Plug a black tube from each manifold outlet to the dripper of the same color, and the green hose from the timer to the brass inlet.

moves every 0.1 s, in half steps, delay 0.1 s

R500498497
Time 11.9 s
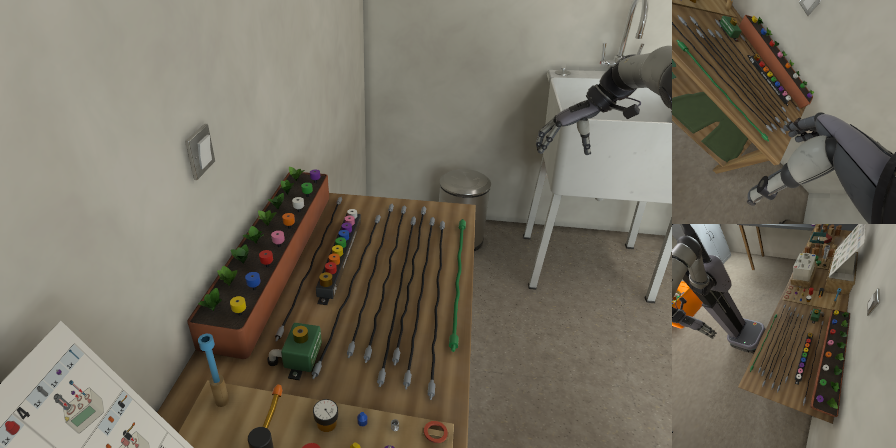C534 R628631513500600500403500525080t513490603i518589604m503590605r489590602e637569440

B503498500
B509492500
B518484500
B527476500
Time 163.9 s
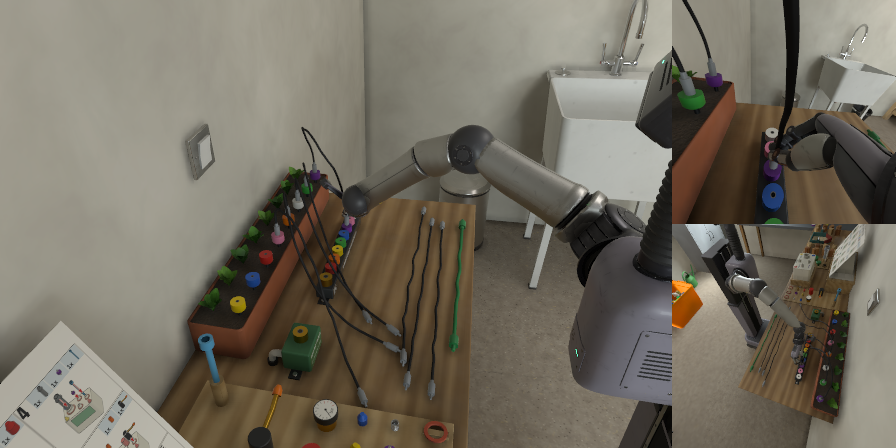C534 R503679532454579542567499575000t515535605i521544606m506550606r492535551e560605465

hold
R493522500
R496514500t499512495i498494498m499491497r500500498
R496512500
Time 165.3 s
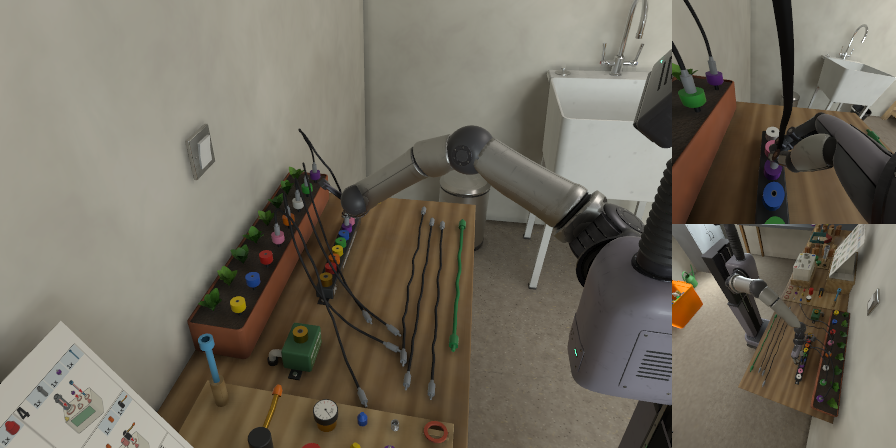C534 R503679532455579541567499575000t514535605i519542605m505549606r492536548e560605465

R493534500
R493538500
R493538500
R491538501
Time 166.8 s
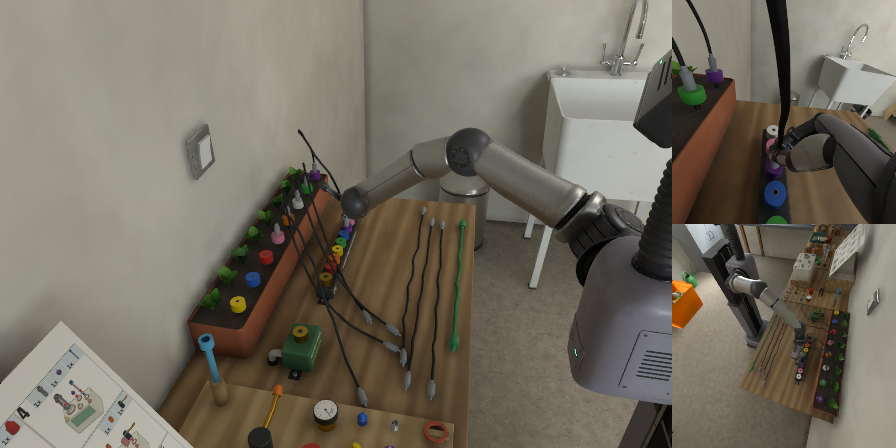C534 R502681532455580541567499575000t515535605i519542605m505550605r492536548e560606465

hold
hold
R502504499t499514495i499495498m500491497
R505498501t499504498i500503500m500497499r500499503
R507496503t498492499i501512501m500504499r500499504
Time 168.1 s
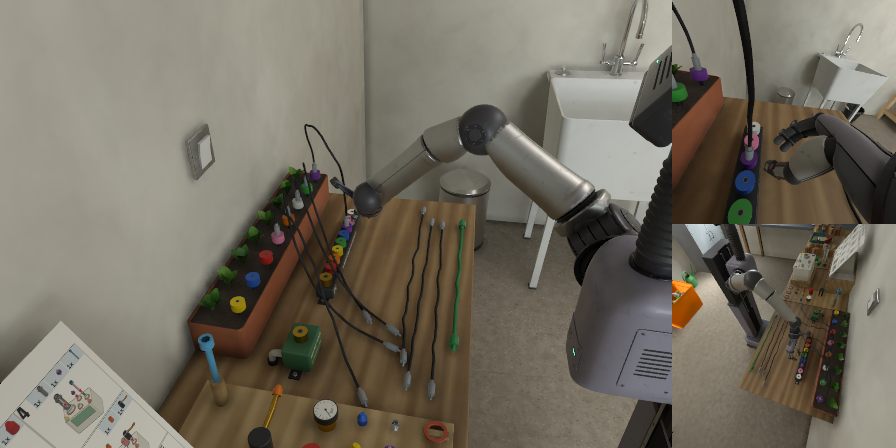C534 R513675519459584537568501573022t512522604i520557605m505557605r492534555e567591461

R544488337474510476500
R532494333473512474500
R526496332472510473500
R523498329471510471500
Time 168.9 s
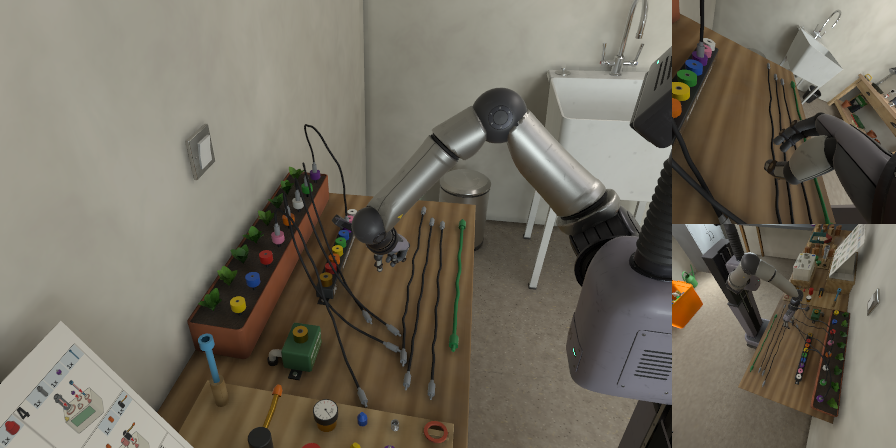C534 R523676465489599511577501564021t512522604i520557605m505557605r492534555e566583449

R516550369475506478500e456536473
R513552398480504482500
R509544427484504486500
R506526456
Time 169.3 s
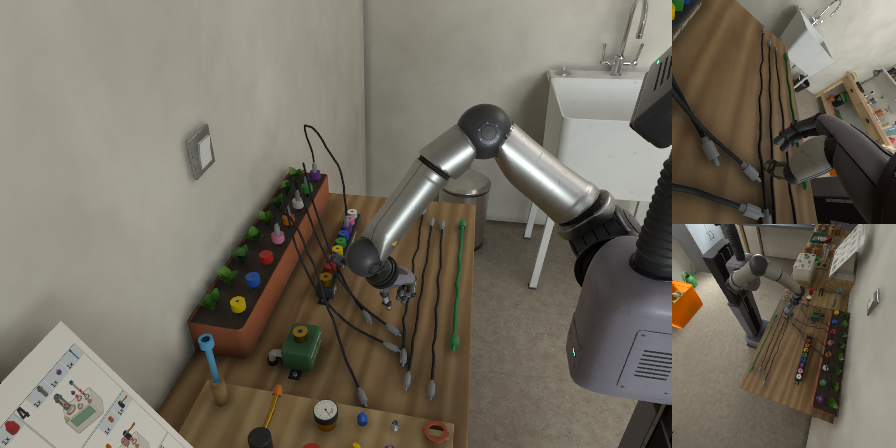C534 R526684446500600500578500562021t512522604i520557605m505557605r492534555e559588445

hold
hold
R501500497
hold
hold
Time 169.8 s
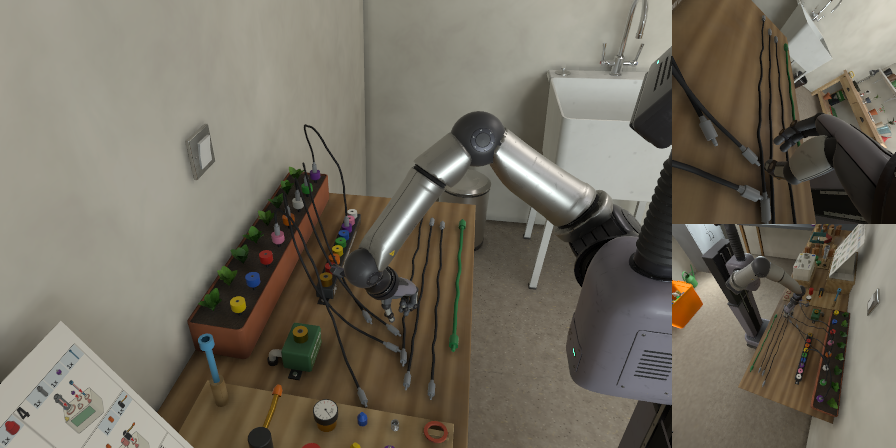C534 R526685443502600498579500562021t512522604i520557605m505557605r492534555e558590444

hold
R497508502
R494520509
R488536514
R485546518499500498500
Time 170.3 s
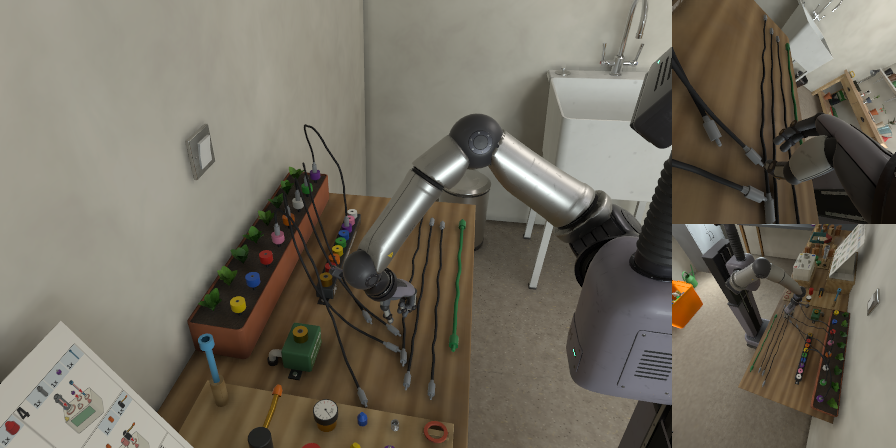C534 R525688444502600498579500562021t512522604i520557605m505557605r492534555e556592445

R488548514
R494546509
R497536502
R500526500
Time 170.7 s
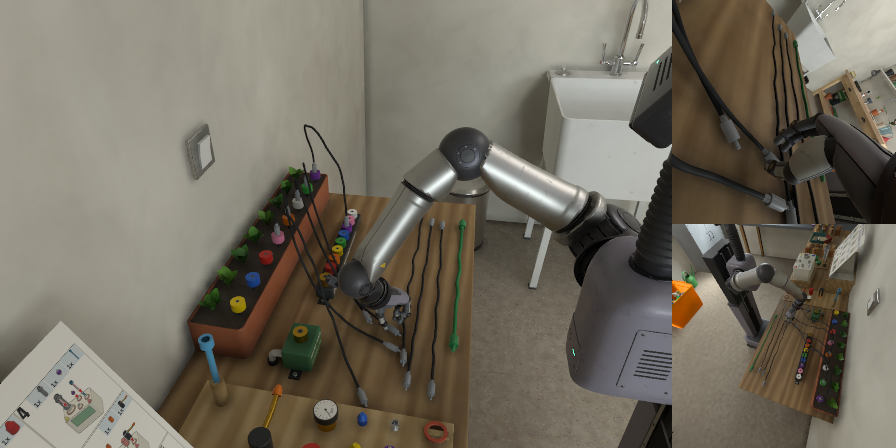C534 R523696447503600497579500562021t512522604i520557605m505557605r492534555e553598446

R502514499
R502506499
hold
hold
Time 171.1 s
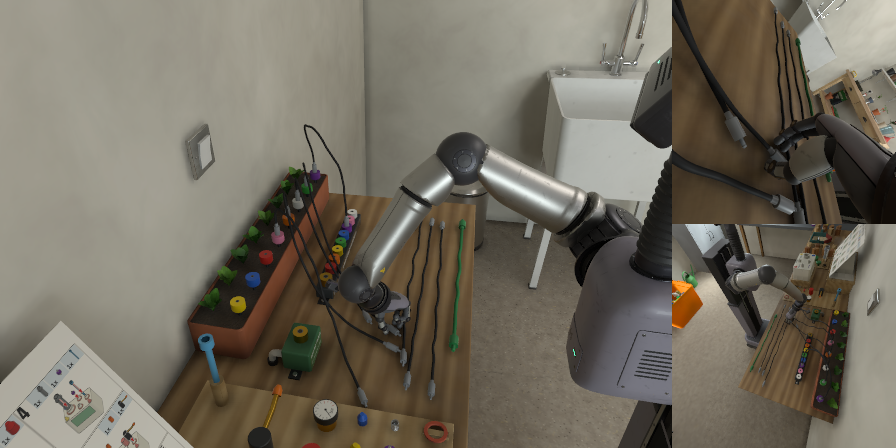C534 R523698447502600497579500562021t512522604i520556605m505557605r492534555e552599446

Rt500505500i500496500m500495500
hold
Ri500495500m500495500
Rt500505500i500494500m500495500
Rt500504500i500494500m500495500
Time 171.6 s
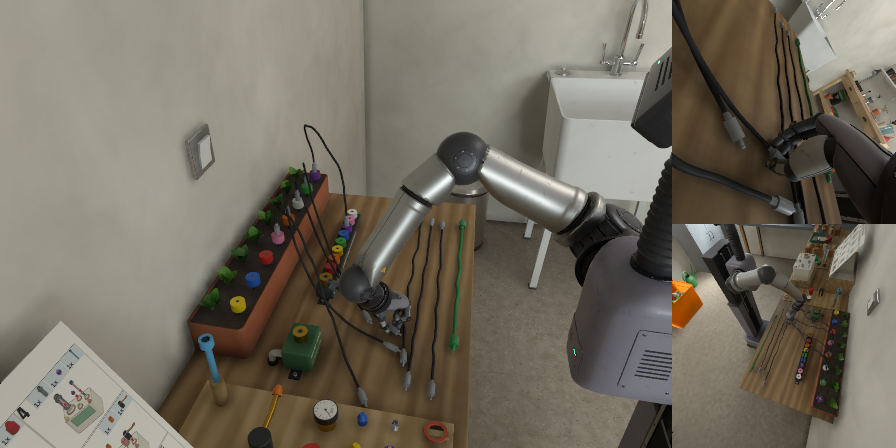C534 R524697447502600498579500561013t512527605i520554606m505551605r492534555e552599446

R498504497t500501500i500493499m500499500
Rt500499499i500492499m500501499
Ri500493499
Rt501505499i499498499m500496499
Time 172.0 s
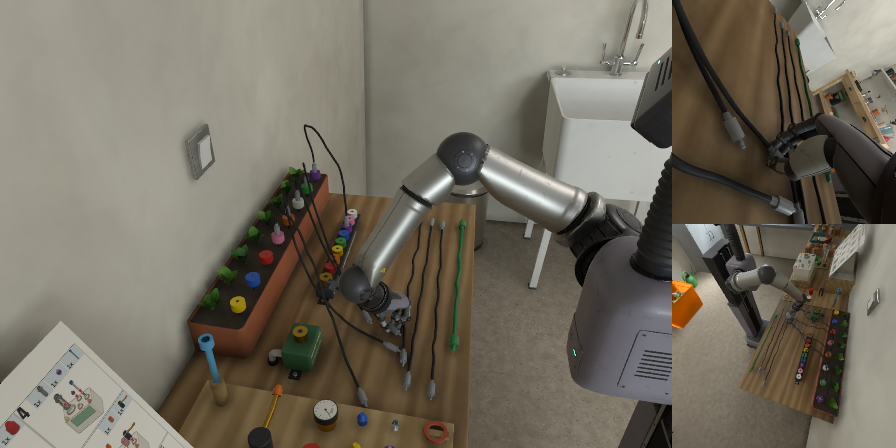C534 R524697447502600498579500561010t512526604i521548606m505551605r492534555e552599445

Rt502515496i498496498m500493498r500500498
Rt503522492i498492496m500490496
Rt503522491i498490496m499490495r500500497
Rt502520492
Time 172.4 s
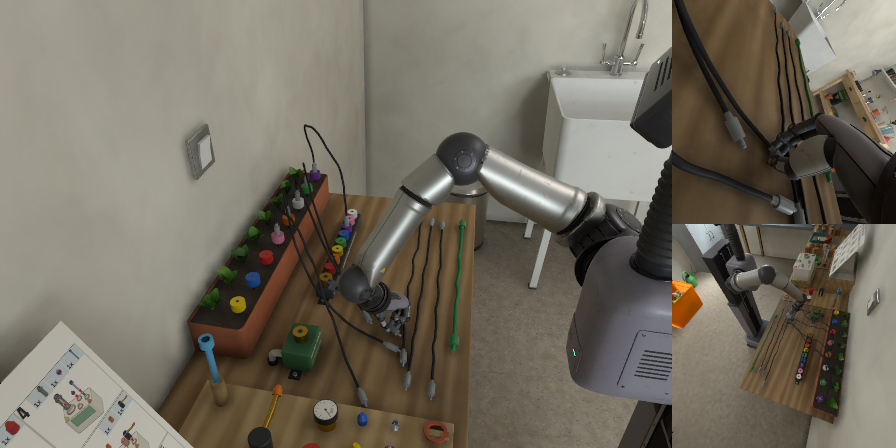C534 R523698447502600497579500562006t513530604i520548605m506549605r492534553e552599445

Rr500500498
Rr500500498
Rr500500498
R501492502502500503500
R502472508504500507500r500500498
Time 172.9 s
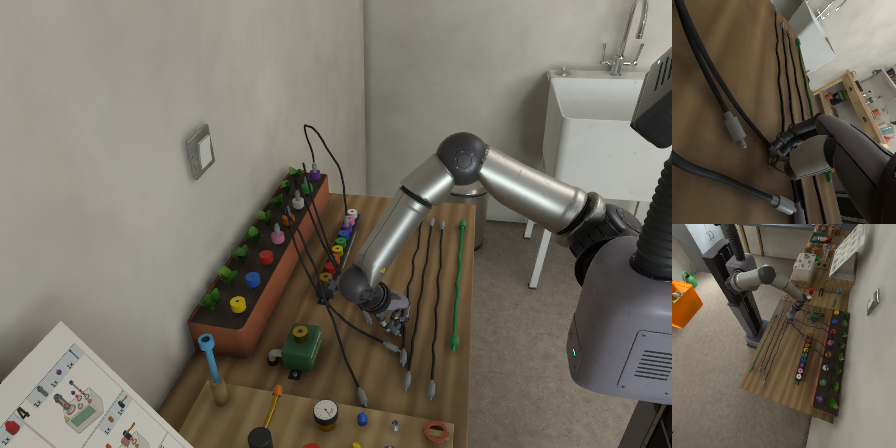C534 R523697447502600497579500562006t513530604i520548605m504549605r492534550e552599445

R504440521509498515500
R505402539516498523500
R508378559520496530500r500501499e578398502
R509370576524492535500
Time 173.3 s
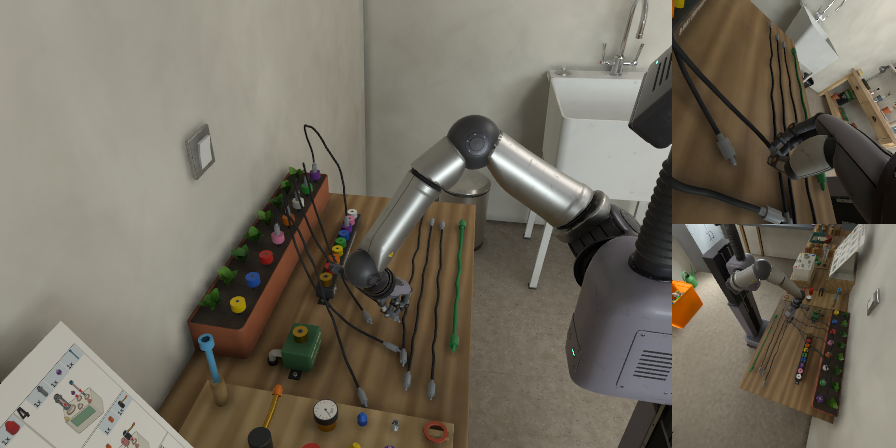C534 R523685453491599505578504563006t513530604i520548605m504549605r492534548e560587446

R509372588525488537500
R510376597527486537500r500501499
R510380604529484536500
R509384607529482536500
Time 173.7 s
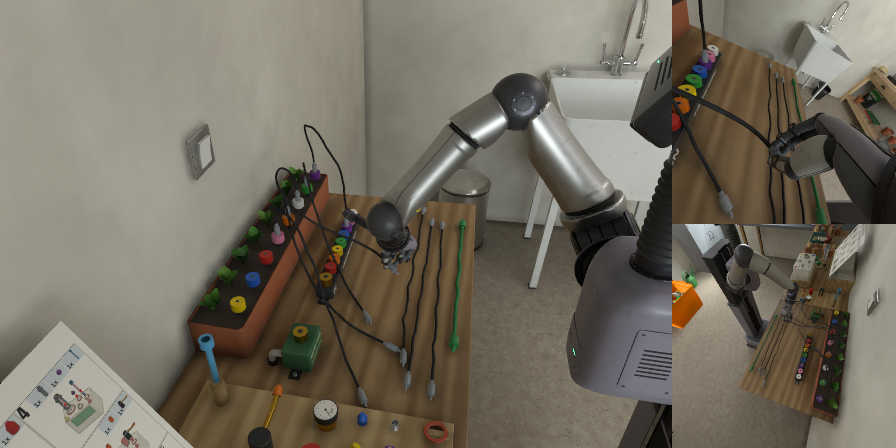C534 R524664469469593518571510569006t512530604i520548605m504549605r492536547e578573448

R508390610529480536500e601454504
R506398613529478536500e594466504
R506412621531478535500
R503430627532476537500e561486507
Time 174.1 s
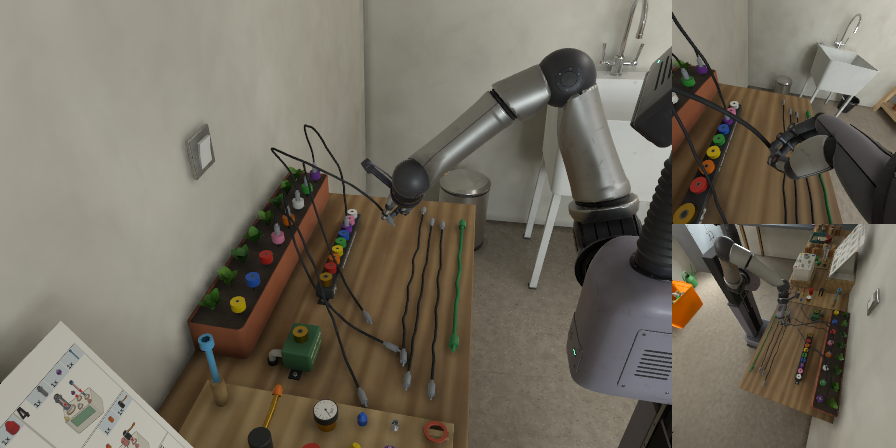C534 R525646489448581527560512579006t512530604i520548605m504549605r492536547e594566449

R498450635531476540500e533494504
R495470639531476540500e516506523
R492490641531474540500e516528565
R491508643530474538500e520552605
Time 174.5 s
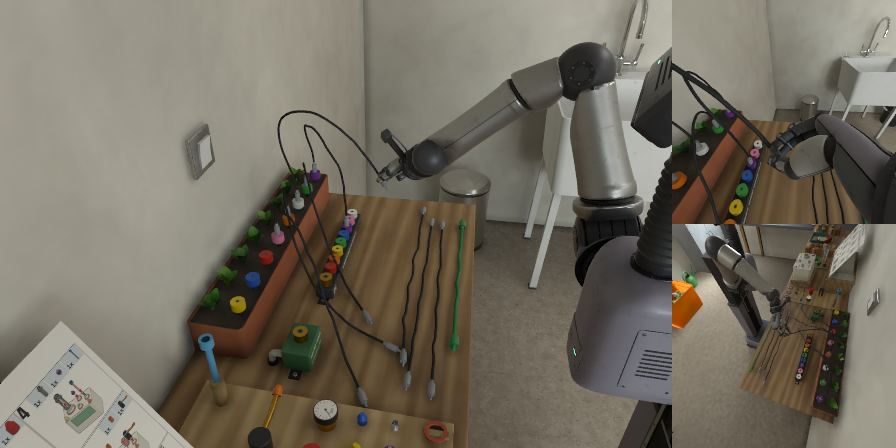C534 R523639512428562531545508589006t512530604i520548605m504549605r492536547e599567453

R487526644531474540500e520576626
R484538643531474540500e522600636
R477558631529474541500e518628637
R470582619525474541500e517660635
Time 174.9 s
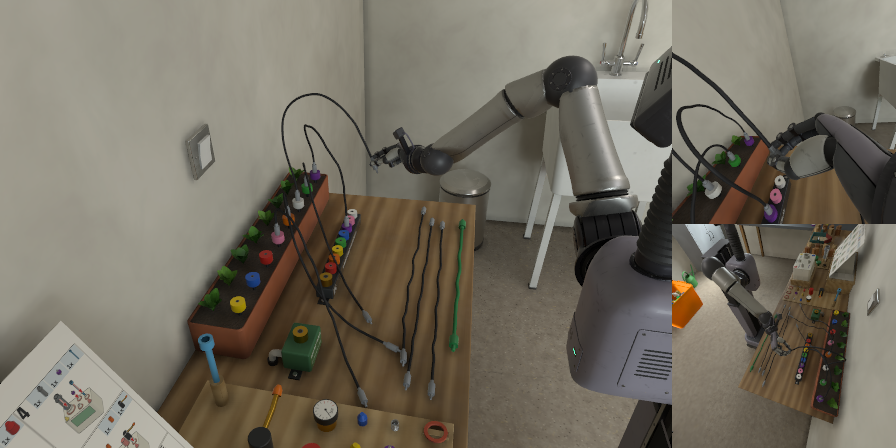C534 R520643536412539527530501595006t512530604i520548605m504549605r492536547e603581474

R463606593518478538500
R466618563511484533500
R469622538506490529500
R471618522507492526500
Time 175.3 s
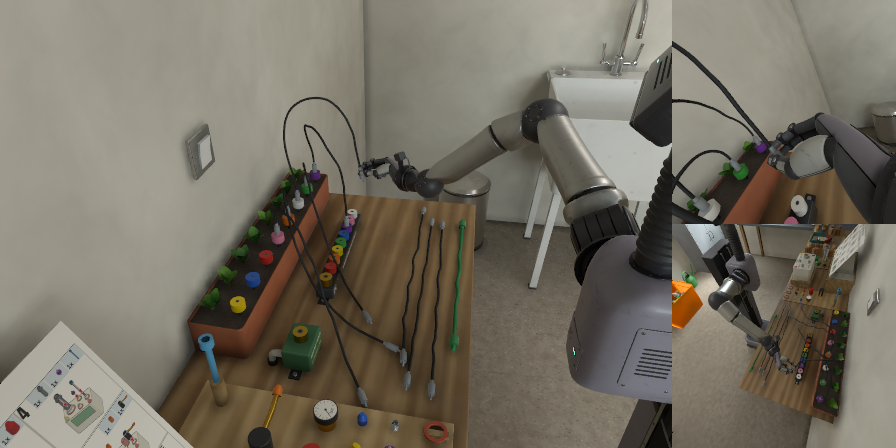C534 R513661548404519519519498598006t512530604i520548605m504549605r492536547e602608490

R473614514509494527500
R479596508510496524500
R484572500510498520500
R491540496
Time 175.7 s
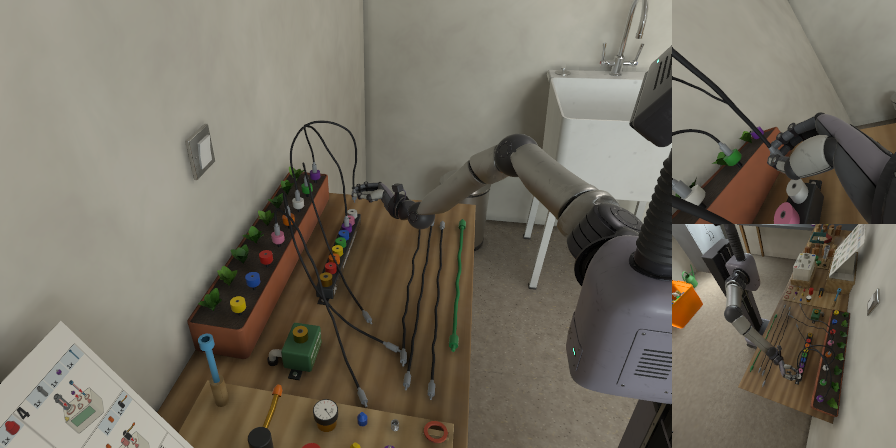C534 R509677550402505517516495599006t512530604i520548605m504549605r492536547e591625491

R497518495
R501504497
hold
hold
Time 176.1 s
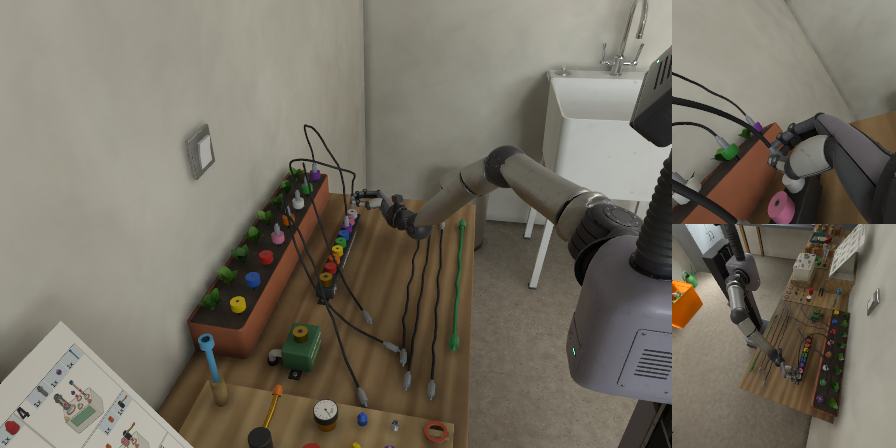C534 R509680550401503517517494598006t512530604i520548605m504549605r492536547e588628490

hold
hold
hold
hold
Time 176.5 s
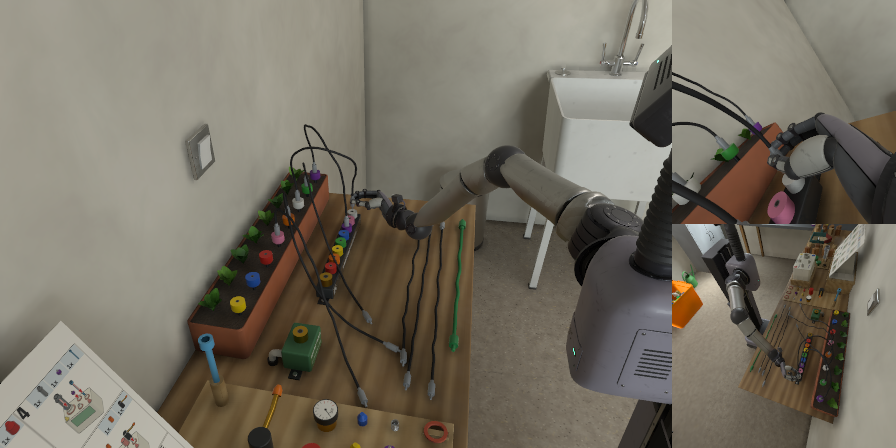C534 R509680550401503517517494598006t512530604i520548605m504549605r492536547e588628490

R500500496501500497500
R498502492499500494500
R496504493
R497504495
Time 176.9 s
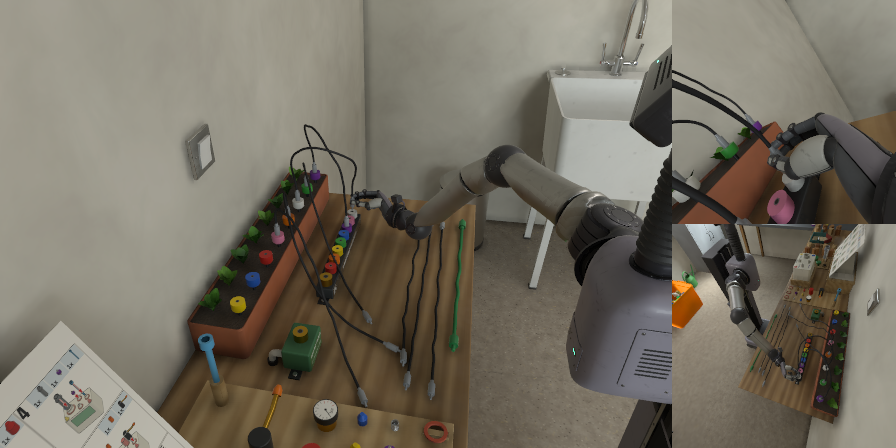C534 R508680549402505517516494598006t512530604i520548605m504549605r492536547e588627490

R501506497
R501506497
R501508497
R500510496
